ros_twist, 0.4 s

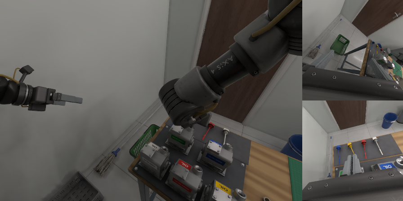R 542 -93 1026, 65 -27 -71, -39 -92 0, 4. L 458 392 1097, 62 -42 -66, -19 -90 40, 110. Base. Camera 134 16 1429, 75 14 -64, 18 -98 0

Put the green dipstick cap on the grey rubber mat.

right_twist: {linear: {x: 0.099, y: -0.070, z: 0.160}, angular: {x: 0.03, y: 0.09, z: 0.00}}
right_gripper: {position: 0.000}
left_twist: {linear: {x: 0.000, y: 0.000, z: 0.000}, angular: {x: 0.00, y: 0.00, z: 0.00}}
left_gripper: {position: 0.110}
cmd_vel: {linear: {x: 0.000, y: 0.000}, angular: {z: 0.000}}
